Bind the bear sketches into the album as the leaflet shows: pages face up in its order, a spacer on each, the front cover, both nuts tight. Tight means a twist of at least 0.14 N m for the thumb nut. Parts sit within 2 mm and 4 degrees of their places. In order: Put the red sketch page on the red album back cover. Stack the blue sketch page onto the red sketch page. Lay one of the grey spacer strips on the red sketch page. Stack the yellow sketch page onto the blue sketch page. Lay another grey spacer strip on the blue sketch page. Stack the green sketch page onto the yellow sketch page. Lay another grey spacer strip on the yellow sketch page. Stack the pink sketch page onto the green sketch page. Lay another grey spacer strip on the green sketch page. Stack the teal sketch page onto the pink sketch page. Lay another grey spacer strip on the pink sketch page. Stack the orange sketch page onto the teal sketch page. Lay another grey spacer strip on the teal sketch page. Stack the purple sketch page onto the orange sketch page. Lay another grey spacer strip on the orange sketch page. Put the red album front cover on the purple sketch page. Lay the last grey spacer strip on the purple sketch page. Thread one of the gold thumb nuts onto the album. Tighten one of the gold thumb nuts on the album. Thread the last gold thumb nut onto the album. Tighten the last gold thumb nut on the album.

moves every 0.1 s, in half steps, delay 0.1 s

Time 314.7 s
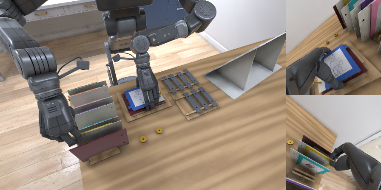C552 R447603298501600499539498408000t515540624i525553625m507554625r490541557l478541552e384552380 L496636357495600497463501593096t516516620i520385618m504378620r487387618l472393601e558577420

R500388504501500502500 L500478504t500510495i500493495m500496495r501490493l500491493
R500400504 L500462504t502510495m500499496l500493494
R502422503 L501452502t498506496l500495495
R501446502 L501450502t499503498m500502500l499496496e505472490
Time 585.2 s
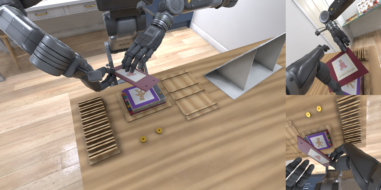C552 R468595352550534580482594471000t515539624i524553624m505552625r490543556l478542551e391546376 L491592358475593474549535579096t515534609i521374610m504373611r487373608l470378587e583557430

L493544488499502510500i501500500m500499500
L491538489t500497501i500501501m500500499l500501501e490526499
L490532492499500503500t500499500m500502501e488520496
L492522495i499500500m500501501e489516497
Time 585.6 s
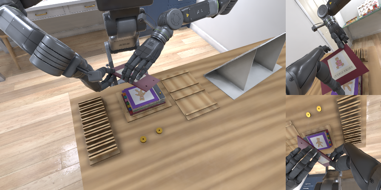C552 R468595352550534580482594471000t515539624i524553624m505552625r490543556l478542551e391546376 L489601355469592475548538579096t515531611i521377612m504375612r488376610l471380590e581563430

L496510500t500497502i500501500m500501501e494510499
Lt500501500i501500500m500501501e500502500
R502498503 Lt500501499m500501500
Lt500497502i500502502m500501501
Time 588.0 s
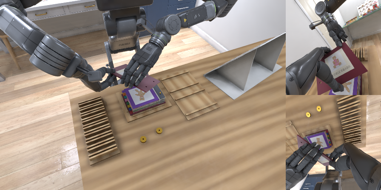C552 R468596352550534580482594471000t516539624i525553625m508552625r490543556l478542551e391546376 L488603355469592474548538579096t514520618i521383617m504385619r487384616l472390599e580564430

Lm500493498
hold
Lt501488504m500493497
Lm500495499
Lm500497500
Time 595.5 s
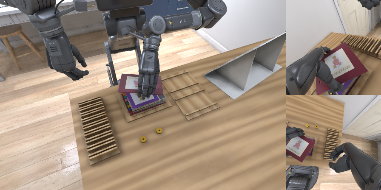C552 R443586349511591539507539408010t515534624i524559625m507559625r490539564l479538558e364535392 L494617356486598487492512599096t515520618i520383617m504375617r487384616l472391599e568578426

R460488518449468506500l500501501 L515528505520460494500e463506478
R463500516454472505500 L512522504516466495500
R473526514465480505500 L511514503511476495500
R485544510480488503500 L508508502508486497500
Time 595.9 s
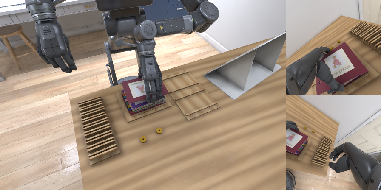C552 R434585351501600506527506404010t515534624i524559625m507559625r490540566l478539559e353538404 L497623357491600497465500594096t515520618i520383617m504375617r487384616l472391599e561579423

R494532506491494501500 L504504500504492500500
hold
hold
hold
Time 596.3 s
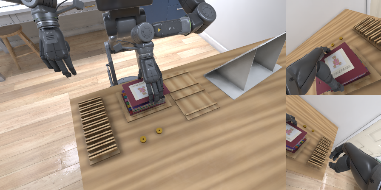C552 R432591352500600500531500405010t515534624i524559625m507559625r490540566l478539560e352540406 L498624357492600499460497592096t515520618i520383617m504375617r487384616l472391599e560580422

hold
hold
R503498501
hold
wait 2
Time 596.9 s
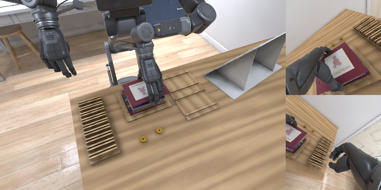C552 R433591352500600500531500405010t515534624i524559625m507559625r490540566l478539560e352540406 L498624357492600499460497592096t515520618i520383617m504375617r487384616l472391599e560580422

L492508503498500501500
L483518503498500504500
L486518504
L497510502
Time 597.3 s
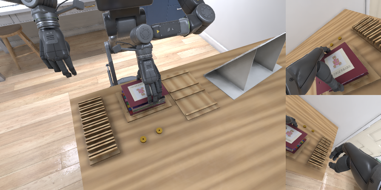C552 R433591352500600500531500405010t515534624i524559625m507559625r490540566l478539560e352540406 L496626357490600499460497592096t515520618i520383617m504375617r487384616l472391599e558582423

L501508502
L502508503
hold
L501500502
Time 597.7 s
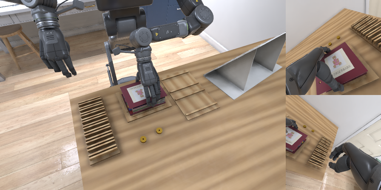C552 R433591352500600500530500405010t515534624i524559625m507559625r490540566l478539560e352540406 L496629357490600499461497592096t515520618i520383617m504375617r487384616l472391599e558582423

hold
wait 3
L501500502
L501504502
L501506502
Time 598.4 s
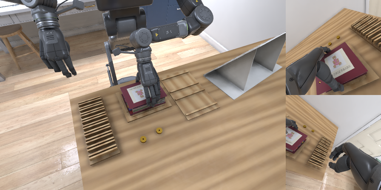C552 R433591352500600500531500405010t515534624i524559625m507559625r490540566l478539560e352540406 L495629357490600498460498592096t515520618i520383617m504375617r487384616l472391599e558583423

L502506503
L502504503
hold
hold
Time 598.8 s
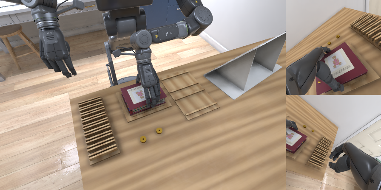C552 R433591352500600500531500405010t515534624i524559625m507559625r490540566l478539560e352540406 L496631357490600499461498592096t515520618i520383617m504375617r487384616l472391599e558583424

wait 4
Lt500494502i500504502r500501501
Lt499500500i500500501r500500501
Lt498501499i500499499m500499499r500499499l500499499
L501496502t499501499i500499498m500498498r500499498l500498498
Lt502502499i500498498m500497498r500498498l500497498
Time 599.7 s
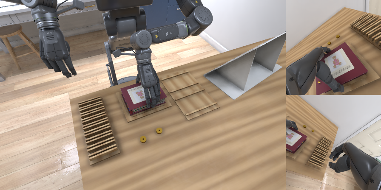C552 R433591352500600500531500405010t515534624i524559625m507559625r490540566l478539560e352540406 L496631357490600498461498592096t514522617i521381616m504375616r487382615l472391599e558583424

L501492502t503503498i500497498m500497497r500497498
L501476502t499509494i500491493m500495494r500491493l499489490
L501456502t499510493i500493495m500498495r500491493l498488488
L501448502i500496497m500500498e504474488
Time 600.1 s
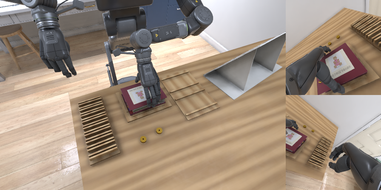C552 R433591352500600500531500405010t515534624i524559625m507559625r490540566l478539560e352540406 L496627357490600498460498592096t515529613i521375611m504370611r487376610l472384594e558582423

L501452502t500503497m500502500e504474488
L501470502
hold
Lr501500500
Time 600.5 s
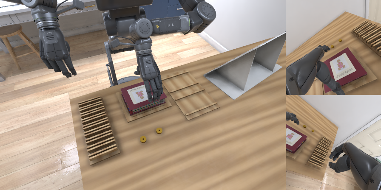C552 R433591352500600500530500405010t515534624i524559625m507559625r490540566l478539560e352540406 L496620357490600498460498592096t515534609i521373610m504372610r487372607l471380589e559578421

Ll499497497
hold
Lt500498502i501503503m500502501r500502501
Lt501492507i502509508m501507506r499520507l500506506
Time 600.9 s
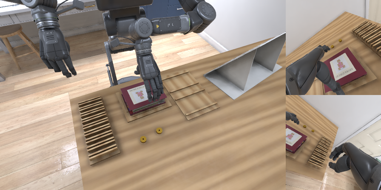C552 R433591352500600500531500405010t515534624i524559625m507559625r490540566l478539560e352540406 L495620357490600499460498592096t515534609i521374610m504372610r488372607l470377586e559578421

Lt501486511i503513511m502514511r500566500l504542520
Lt498482511i502520512m502514511r502578474l507574503
Lt500486507i501514507m501515509r503556456l508570467
Lr502522465l505537458
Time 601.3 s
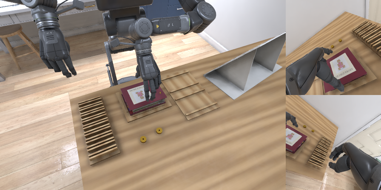C552 R433591352500600500531500405010t515534624i524559625m507559625r490540566l478539560e352540406 L495620357490600498460498592096t514515622i524393624m506389623r489455585l477454588e559578421

Lt501497501r501505485l502508472
Lr500501496
Lr500500498l500500496
Lr500500498
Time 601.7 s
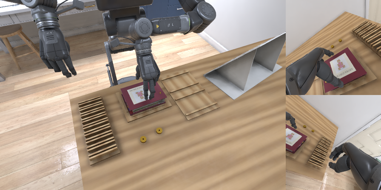C552 R433591352500600500531500405010t515534624i524559625m507559625r490540566l478539560e352540406 L495620357490600498461498592096t515512623i524398625m506394625r490460569l478461560e559578421

Lr500500498
Lr500500498
Lr500500498
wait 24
B505500501
B516501502
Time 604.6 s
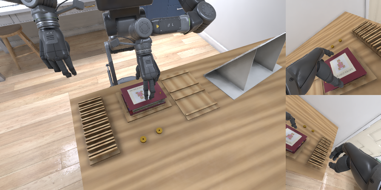C552 R433591352500600500531500405010t515534624i524559625m507559625r490540566l478539560e352540405 L496620357490600498460498592096t515512623i524397625m506394625r490460567l478461560e559578421

B528502503
B533503504
L506504491 B527502504
B513501502
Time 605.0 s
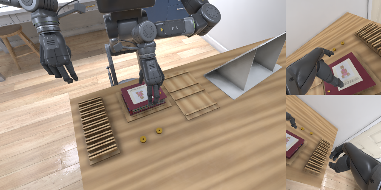C552 R439591339500600500532500405010t515534624i524559625m507559625r490540566l478539560e358540392 L501620346490600499460497591096t515512623i524396625m506394625r490460566l478461560e564578410

hold
hold
hold
hold
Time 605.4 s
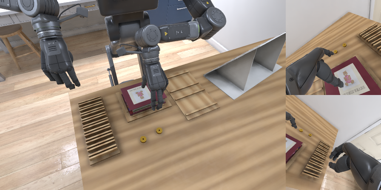C552 R438590340500600500532499405010t515534624i524559625m507559625r490540566l478539560e357540392 L501619346491600498459498591096t515512623i524396625m506394625r490460566l478461560e565578410

hold
hold
hold
hold
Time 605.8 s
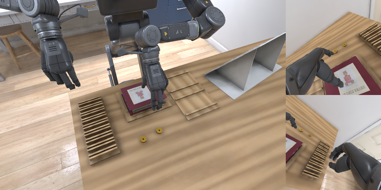C552 R439591338500600500532500405010t515534624i524559625m507559625r490540566l478539560e358540392 L502620345490600499459497591096t515512623i524396625m506394625r490460566l478461560e565578410

hold
hold
hold
hold
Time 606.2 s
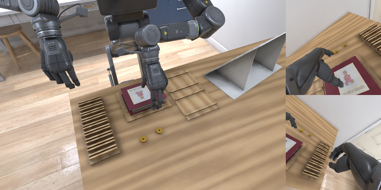C552 R439591339500600500532500405010t515534624i524559625m507559625r490540566l478539560e358540392 L502620345490600498459498591096t515512623i524396625m506394625r490460566l478461560e565578410

hold
hold
hold
L510496478501500497500t500490502i500504501m500504500
L519496448499502494500t500485502i500510501m500510500
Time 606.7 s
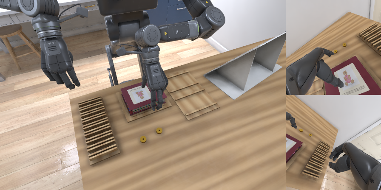C552 R439591339500600500532500405010t515534624i524559625m507559625r490540566l478539560e358540392 L502620345491600499459498591096t515512623i524397625m506394625r490460566l478461560e564578409

L528496421499502491500t500484501i500510500m500511500
L533500406499502491500t500489500m500512500
L533510406499502491500t500490500i500507499m500512500e462474469
L529522423499502491500t500488500i500510500m500512500e461480475
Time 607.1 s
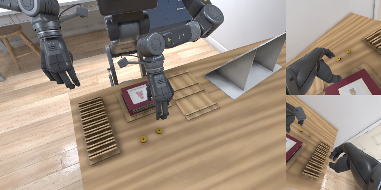C552 R439591339500600500532500405010t515534624i524559625m507559625r490540566l478539560e358540392 L508620327497600499461500592070t515493625i523409626m506409625r490460566l478461560e558573404

L519536451497500492500t500487500i500511500m500512500
L509542480t500490500i500511500m500512500
L503530498t500498500i500511500m500507500
Lt500498500i500505500m500505500
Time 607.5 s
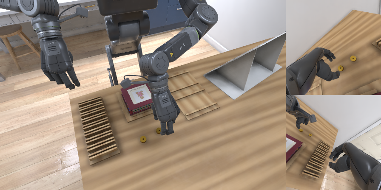C552 R439591338500600500532500405010t515534624i524559625m507559625r490540566l478539560e358540392 L511628317501600499461502592041t515480625i523423626m506424626r490460566l478461560e552574402

Lt500500499m500501500
Lt500494499i500502499m500504499r500500498l501499499
L501502502t500499500m500501500r500500499l501500500
L502516503t500496499i500504499m500502499l500500499
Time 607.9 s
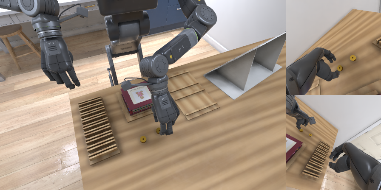C552 R439591339500600500532500405010t515534624i524559625m507559625r490540566l478539560e358540392 L511628317501600498461502592034t515477624i523428625m506428625r490460566l479461559e552574403

L504532502t500501500i500500501m501500500r500500501l500500501
L504536502
L501532502
L499524503
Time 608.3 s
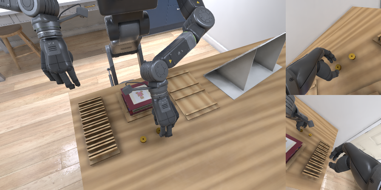C552 R439591339500600500532500405010t515534624i524559625m507559625r490540566l478539560e358540392 L512635317501600498461502592033t515477624i523428626m507429625r490460566l479461560e551577404

L501518502
L501512502
hold
hold
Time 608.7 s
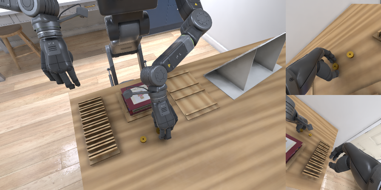C552 R439591339500600500532500405010t515534624i524559625m507559625r490540566l478539560e358540392 L512638317501600498461502592034t515477624i523428626m507429625r490460566l479461560e550578404

hold
Lt500496500i500507499m500505500
Lt500490500m500510500
Li500506499m500505500
L502502503t501496500i500504500m499505500
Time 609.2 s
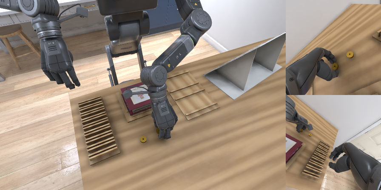C552 R439591339500600500532500405010t515534624i524559625m507559625r490540566l478539560e358540392 L511638317501600498461502592023t514473624i524434625m507436625r490460566l479461560e549578404

Lt500501500i500504500
Lt501497499i500499500m500502499r500500499l500500499
Lt501492498i500500499m500503498r500500497l500500498
Lt501488497i499502499m500504498l501500497
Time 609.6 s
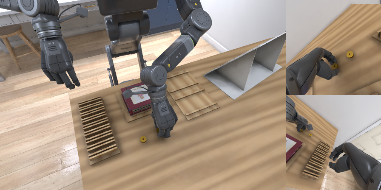C552 R439591339500600500532500405010t515534624i524559625m507559625r490540566l478539560e358540392 L511638317501600498461502592020t515472624i524437625m506437625r490460566l478461559e550578404

Lr500500497
Lm500505499r500500497l501499497
Lm500506498r500500497
Lt500491498i500503499r500500497l500500498
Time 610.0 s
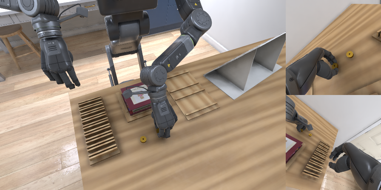C552 R439591339500600500532500405010t515534624i524559625m507559625r490540566l478539560e358540392 L511638317501600498461502592017t515469624i523438624m506437625r490460562l479460556e550579404

Lr500500497l500500498
Ll501501500
hold
Lt500492498
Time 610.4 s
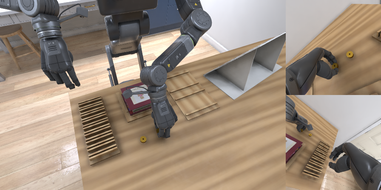C552 R439591339500600500532500405010t515534624i524559625m507559625r490540566l478539560e358540392 L511638317501600498461502592017t515470624i524438625m506437625r490460559l480462555e550578404

Li500502500l501501501
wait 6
L504476502
L504448502e516476492
L502420503e521464489
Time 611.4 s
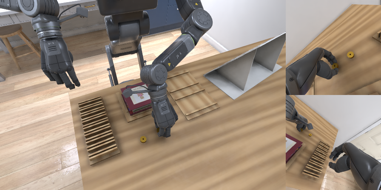C552 R439591338500600500532500405010t515534624i524559625m507559625r490540566l478539560e358540392 L512634317501600498461502592017t515469624i524438625m507437625r490460559l480462555e551576403

L505408511l500501501e528462492
L517424546e554478511
L530454582e577498532
L539480600e584510547
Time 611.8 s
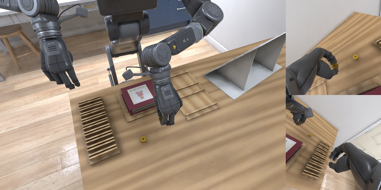C552 R439591338500600500532500405010t515534624i524559625m507559625r490540566l478539560e358540392 L515619326501600497461503592017t515469624i524438625m507437625r490460559l479463555e563572406

L538496599e573514549
L530504582e554512542
L520504558
L510502531
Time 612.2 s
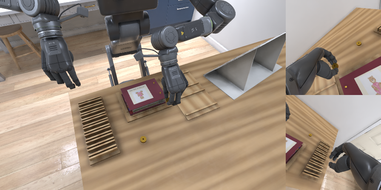C552 R439591339500600500532500405010t515534624i524559625m507559625r490540566l478539560e358540392 L521618343501600497461503592017t515469624i524438625m507437625r490460559l479463556e575574415

hold
hold
L501498502
B499500500
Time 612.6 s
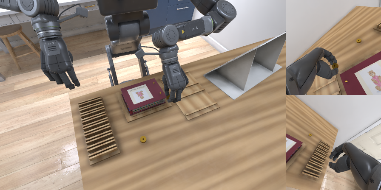C552 R439591338500600500532500405010t515534624i524559625m507559625r490540566l478539560e358540392 L522619344501600498461502592017t515469624i524438625m507437625r490460559l479463556e576575415

B491500500
B478500500
B469499501
B470499501
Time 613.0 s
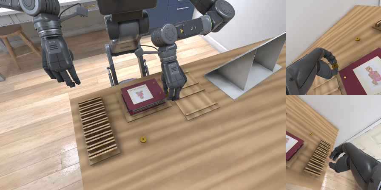C552 R437591346500600501532501405010t515534624i524559625m507559625r490540566l478539560e355540400 L519619351501600498461502592017t515469624i524438625m507437625r490460559l479463556e574575423

B482500500
hold
hold
hold
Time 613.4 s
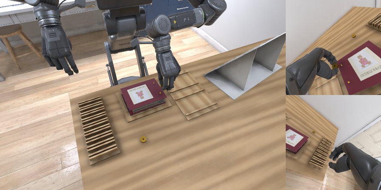C552 R435591351500600500532500405010t515534624i524559625m507559625r490540566l478539560e354540403 L518619356501600498461502592017t515469624i524438625m507437625r490460559l479463556e572575427

hold
hold
hold
hold
